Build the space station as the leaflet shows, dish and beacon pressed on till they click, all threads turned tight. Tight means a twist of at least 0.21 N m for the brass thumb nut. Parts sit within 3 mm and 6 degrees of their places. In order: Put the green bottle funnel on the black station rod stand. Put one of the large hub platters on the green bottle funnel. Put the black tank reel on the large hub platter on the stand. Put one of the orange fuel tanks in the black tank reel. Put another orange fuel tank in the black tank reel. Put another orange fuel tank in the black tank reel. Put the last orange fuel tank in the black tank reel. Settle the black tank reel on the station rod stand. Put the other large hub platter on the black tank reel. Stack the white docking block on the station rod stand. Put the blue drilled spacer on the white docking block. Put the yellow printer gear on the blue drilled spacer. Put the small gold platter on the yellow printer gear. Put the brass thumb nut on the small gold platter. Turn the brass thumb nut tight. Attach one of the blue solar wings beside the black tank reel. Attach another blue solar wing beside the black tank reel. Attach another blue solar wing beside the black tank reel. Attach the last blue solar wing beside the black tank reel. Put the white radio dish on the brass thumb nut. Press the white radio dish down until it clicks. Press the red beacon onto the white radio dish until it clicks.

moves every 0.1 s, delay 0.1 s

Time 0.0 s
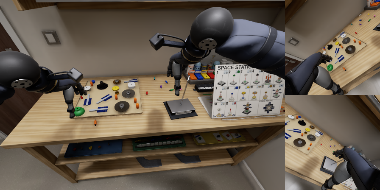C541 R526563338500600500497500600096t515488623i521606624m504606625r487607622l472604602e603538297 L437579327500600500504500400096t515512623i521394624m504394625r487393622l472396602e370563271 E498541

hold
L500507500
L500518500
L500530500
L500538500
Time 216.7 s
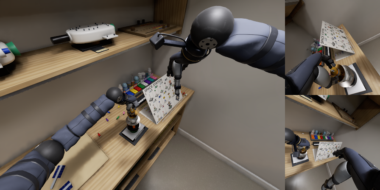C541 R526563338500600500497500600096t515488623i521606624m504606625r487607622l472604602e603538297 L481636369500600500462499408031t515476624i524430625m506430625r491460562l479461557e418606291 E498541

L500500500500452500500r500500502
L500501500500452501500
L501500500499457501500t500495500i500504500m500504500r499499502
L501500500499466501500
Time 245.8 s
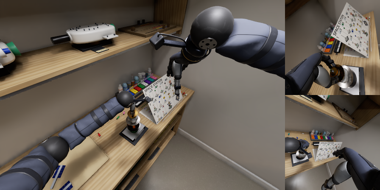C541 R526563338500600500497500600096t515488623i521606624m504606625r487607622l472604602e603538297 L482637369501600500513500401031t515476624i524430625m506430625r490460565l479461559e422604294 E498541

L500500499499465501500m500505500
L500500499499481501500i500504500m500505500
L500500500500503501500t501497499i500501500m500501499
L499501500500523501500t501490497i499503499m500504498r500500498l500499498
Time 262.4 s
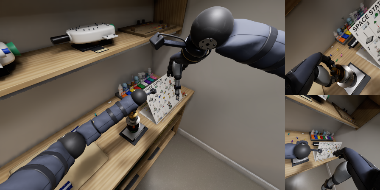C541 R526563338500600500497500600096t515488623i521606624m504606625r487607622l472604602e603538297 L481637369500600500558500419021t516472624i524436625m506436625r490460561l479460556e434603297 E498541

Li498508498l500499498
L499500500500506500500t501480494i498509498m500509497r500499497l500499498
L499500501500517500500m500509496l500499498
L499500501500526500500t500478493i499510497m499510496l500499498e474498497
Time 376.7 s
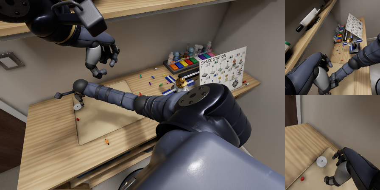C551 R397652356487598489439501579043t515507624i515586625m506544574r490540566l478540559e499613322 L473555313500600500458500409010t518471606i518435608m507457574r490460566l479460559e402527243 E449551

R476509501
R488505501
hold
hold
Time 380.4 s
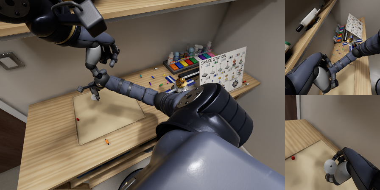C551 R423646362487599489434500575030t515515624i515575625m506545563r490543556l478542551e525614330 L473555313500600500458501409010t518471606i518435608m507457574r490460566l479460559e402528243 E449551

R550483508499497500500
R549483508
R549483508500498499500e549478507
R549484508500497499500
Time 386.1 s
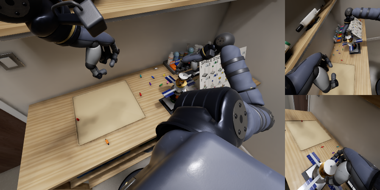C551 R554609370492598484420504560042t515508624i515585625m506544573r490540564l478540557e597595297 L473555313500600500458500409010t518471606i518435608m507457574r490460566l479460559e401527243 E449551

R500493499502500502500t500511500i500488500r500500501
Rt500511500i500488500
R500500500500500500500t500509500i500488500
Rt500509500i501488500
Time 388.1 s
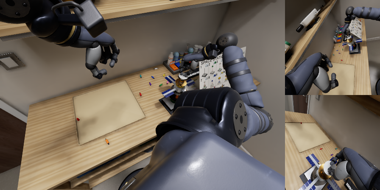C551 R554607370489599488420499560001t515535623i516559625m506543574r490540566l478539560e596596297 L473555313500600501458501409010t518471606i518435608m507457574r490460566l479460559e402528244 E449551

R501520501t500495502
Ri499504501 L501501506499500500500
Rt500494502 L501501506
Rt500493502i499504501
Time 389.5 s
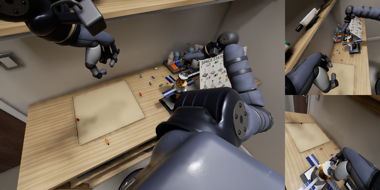C551 R554606369490599487420500560006t515532624i516562625m507544572r490540564l479539558e596595297 L473555313500600500458500409010t518471606i518435608m507457574r490460566l479460559e401527242 E449551

Rm500500502
Rr500500501
Rt500497500
hold
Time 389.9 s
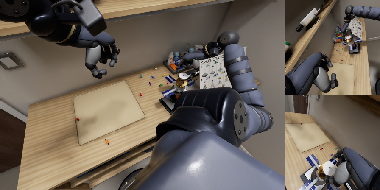C551 R554605369489599487420500560040t515509624i515585625m507544574r490540566l479539560e596595297 L473555313500600500458500409010t518471606i518435608m507457574r490460566l479460559e401527243 E449551

hold
hold
R500504500
R500511500
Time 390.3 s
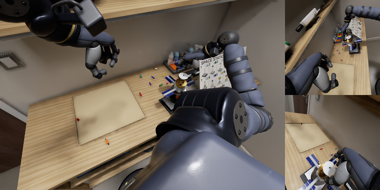C551 R554605370489599487420499560042t515508624i515586625m507544575r490540566l479539560e596596297 L473555313500600500458500409010t518471606i518435608m507457574r490460566l479460559e402527243 E449551

R500512500t500506500i500494500
R500507500
Ri500494500
Rt500504500i500495500
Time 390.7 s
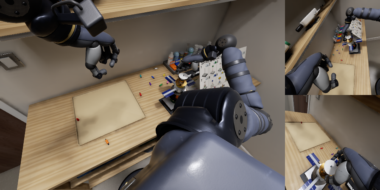C551 R554609370489599486420500560035t515512624i515581625m507544575r490540566l479539560e596597295 L473555313500600500458500409010t518471606i518435608m507457574r490460566l479460559e401527243 E449551

Ri500495500
Rt500503500i500495500
Rt500501500i500498500m500500499r500500499l500500499
Ri501498500m500500497r500500498l500500498
Rt500502500r500500497
Rm500500497l500500498
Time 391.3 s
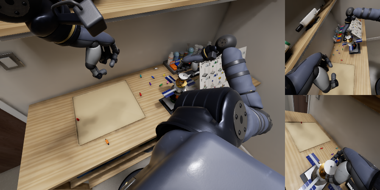C551 R554609370489599487420499560032t515514624i515578625m507544573r490540565l479539559e596597295 L473555313500600500458500409010t518471606i518435608m507457574r490460566l479460559e402527243 E449551

Rt500503500i500497500r500501498
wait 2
R500498499
R500496499
hold
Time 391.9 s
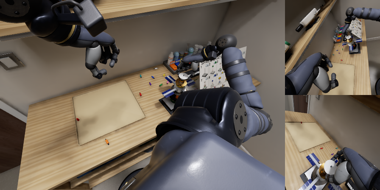C551 R554609369489599487420500560031t515515625i515578626m507544571r490541562l478539557e596597295 L473555313500600500458500409010t518471606i518435608m507457574r490460566l479460559e401527243 E449551

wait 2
Rt501503500i501496500
hold
R500501500t501507499i501492499m500500499l501501499
R500502500t501511498i501488498m500500497r500501498l501501498
R500503499t500505499i500494499m500500499r500500499l500500499
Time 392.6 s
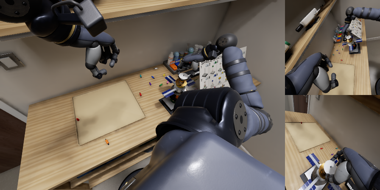C551 R554608369489599487420499560030t515515625i515577626m507544570r490541562l479539557e596597296 L473555313500600500458500409010t518471606i518435608m507457574r490460566l479460559e401527243 E449551

Rt500499500i500501500m500500501r500500501l500499501
Rt500498500i500502500
Rt500497500i500503500r500500501l500500501
Rt500496500i500504500
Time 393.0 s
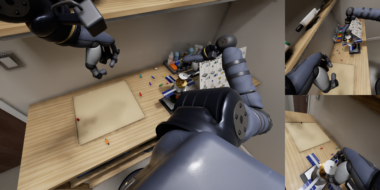C551 R554609370489599487420499560032t515514624i515578625m507544570r490541562l479539557e596597296 L473555313500600500458500409010t518471606i518435608m507457574r490460566l479460559e402527243 E449551

R500500500t500494500i500507500m500500501r500500501l500500501
Rm500500503r500500502l500500502
Ri500503500
Rt500499500r500500502
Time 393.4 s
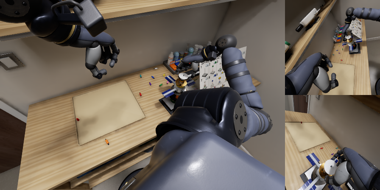C551 R554609369489599487420500560041t515509624i515585625m507544571r490541564l478539558e596597295 L473555313500600500458500409010t518471606i518435608m507457574r490460566l479460559e401527243 E449551

Rm500500501r500499501l501500501
R500495500r500499501
R500488500m500500501
R500483500
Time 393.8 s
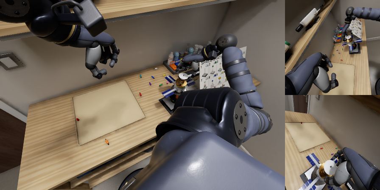C551 R554608370489599487420499560042t515508624i515586625m507544574r490540566l479539559e596597296 L473555313500600500458500409010t518471606i518435608m507457574r490460566l479460559e401527243 E449551

R500483499
R500488499
R499494500
hold
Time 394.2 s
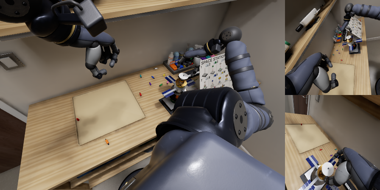C551 R554602370489599487420499560042t515508624i515586625m507544574r490540566l479539559e597595298 L473555313500600500458500409010t518471606i518435608m507457574r490460566l479460559e401527243 E449551

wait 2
Ri500501500m500500501
Rt500496501i502506501m499501512
Rt500488501i505513501m498513534
Rt500483499i506514500m499544547
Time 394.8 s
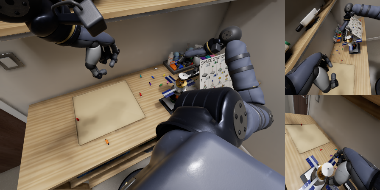C551 R554602370489599487420500560046t515505625i516590626m506543582r490540566l479539559e596594298 L473555313500600500458500409010t518471606i518435608m507457574r490460566l479460559e401527243 E449551

Rt500485498i507513498m501558537
R500500499m502548517
Rm501526502
Rm500509499
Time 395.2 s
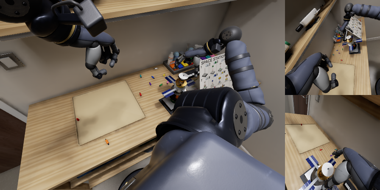C551 R554602369489599487420499560096t515488623i523605625m506601626r490540566l479539559e596594298 L473555313500600500458500409010t518471606i518435608m507457574r490460566l479460559e401527243 E449551

hold
R494501499500499500500t500508502i500491501m500492500
R482504496501497500500t500511501i500488501m500488500
R469507493501495500500t500514501i500488500m500488500
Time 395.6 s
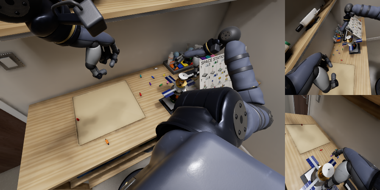C551 R552602369490599487419499559094t515492624i524599626m506602626r490540566l479539559e596595298 L473555313500600500458500409010t518471606i518435608m507457574r490460566l479460559e401527243 E449551

R458510490502494501500t500511500i500490500m500489500e497504501
R451511489502493501500t500511500i500489500m500488500
R450511488502492501500t500512500i500489500m500488500
R450511489503492501500t500511500i500490500m500488500
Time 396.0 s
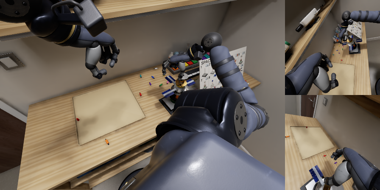C551 R533607365490599488414498551064t515507625i524585626m506586626r490540566l479539559e595596300 L473555313500600500458500409010t518471606i518435608m507457574r490460566l479460559e402527243 E449551

R449511489503492502500t500510500i500488500m500488500
R449511489502492502500t500509500i500488500m500488500
R450512489502493502500t500509500i500494500m500493500
R450512489502493502500t500509500i500494500m500494500
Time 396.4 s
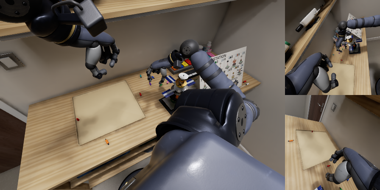C551 R512611360490599490408495540037t515519625i524570626m506571626r490540566l479539559e592597306 L473555313500600500458500409010t518471606i518435608m507457574r490460566l479460559e401527243 E449551

R449511489502492502500t500501499i500496499m500497499
R449511489502492501500t501505499i500494499m500494499r500500498l500500499
R450511489503492501500t500501500i500499500m500499500r499500500l500499500
R450511489503492502500t500506499i500498499m500498499l500500499
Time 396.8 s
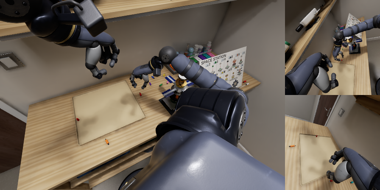C551 R490617355490599492404493529025t515526624i524565625m506566625r490540565l479539559e587594318 L473555313500600500458500409010t518471606i518435608m507457574r490460566l479460559e401527243 E449551

R449512489502493503500t500501500i500502500m500501500l500500501
R449512490502493503500r500500501
R450513490502493502500i500502501e461514521
R451514491502493502500e456526512
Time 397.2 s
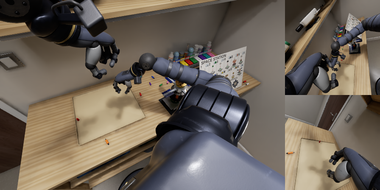C551 R468622350488599494402490517023t515528624i524566625m506566625r490540566l479539560e576591332 L473555313500600500458500409010t518471606i518435608m507457574r490460566l479460559e401527243 E449551

R450516490502492503500e453530506
R451517489502492502500e453528503
R453517489502493502500e455525499
R456517490502493502500
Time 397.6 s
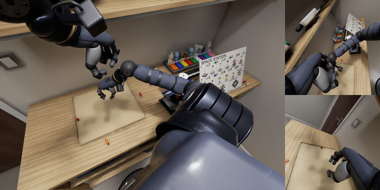C551 R447629346487599494401487506024t515528624i524567625m506566625r490540566l479539560e556602335 L473555313500600500458500409010t518471606i518435608m507457574r490460566l479460559e401527243 E449551

R459517491501493502500
R461518492501494502500
R462519492502494502500
R462519492502494503500
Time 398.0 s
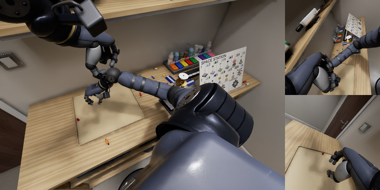C551 R429637342485599495401485495024t515528624i524567625m506566625r490540566l479539560e538610334 L473555313500600500458500409010t518471606i518435608m507457574r490460566l479460559e402527243 E449551

R463520491501494503500
R463521491501494502500
R463522492501494502500
R464522492501494502500
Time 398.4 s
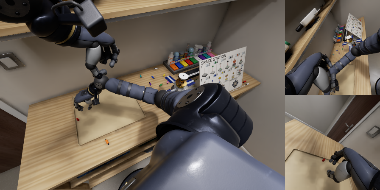C551 R415645339483598495402482487024t515528624i524567625m506566625r490540566l479539560e523613331 L473555313500600500458500409010t518471606i518435608m507457574r490460566l479460559e401527243 E449551

R464522492501494502500
R468519493501494502500
R474515494501496502500
R484509496501498501500
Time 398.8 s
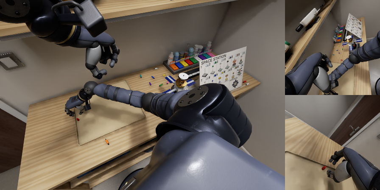C551 R398655335481598494405480477024t515528624i524567625m506566625r490540566l479539560e508613327 L473555313500600500458500409010t518471606i518435608m507457574r490460566l479460559e402527243 E449551

R494504498
R499500500
hold
hold
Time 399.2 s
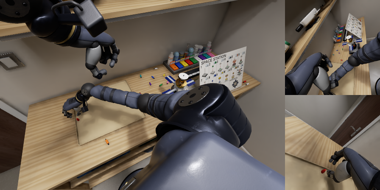C551 R395657334480598495405479475024t515528624i524567625m506566625r490540566l479539560e503613325 L473555313500600500458500409010t518471606i518435608m507457574r490460566l479460559e401528243 E449551

hold
R500508500
R501516499500499501500
R501520499
R500518500501500500500t500503501i500495500m500497501
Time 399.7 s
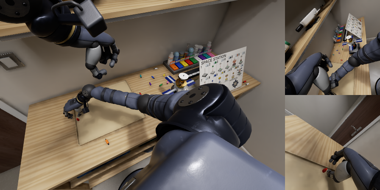C551 R395660334480598494406479475024t515528624i524567625m506566625r490540566l479539560e503613324 L473555313500600500458500409010t518471606i518435608m507457574r490460566l479460559e402528243 E449551

R500516499t500504501m500496501
R500513499t500505500i500494500m500495500
R501508500t500506500i500494500m500494500
Rt500506500i500494500m500494500
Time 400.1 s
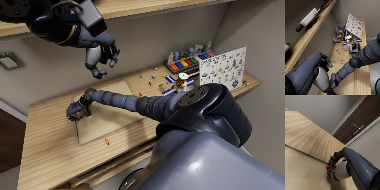C551 R395667334480598495406479475016t515531625i524562626m506562626r490540566l479539560e502614322 L473555313500600500458500409010t518471606i518435608m507457574r490460566l479460559e402528243 E449551

Rt500505500i500494500m500495500
R500500500t500505500i500494500m500494500
Rt500501499i500499499m500494499
Rt500503499i500497499m500499499
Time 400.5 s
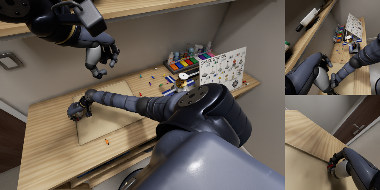C551 R395668334480598495406479475005t515536625i524556626m506556626r490540566l479539560e502615322 L473555313500600500458500409010t518471606i518435608m507457574r490460566l479460559e401528243 E449551

Rt500508497i499496498m500498498r500500499l500500499
Ri499496499m500499499r500500497l501500497
Rt501507498m500498499
Rr500500497
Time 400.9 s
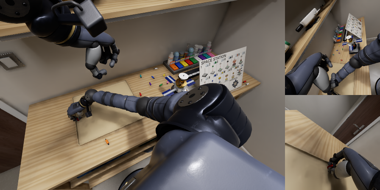C551 R395668334480598495406479475003t515537624i524555626m506555625r490540565l479539559e502615322 L473555313500600500458500409010t518471606i518435608m507457574r490460566l479460559e402528243 E449551

R500498500r500500497l500500498
R500491500
R501483500
R506477501r500501499l500501499
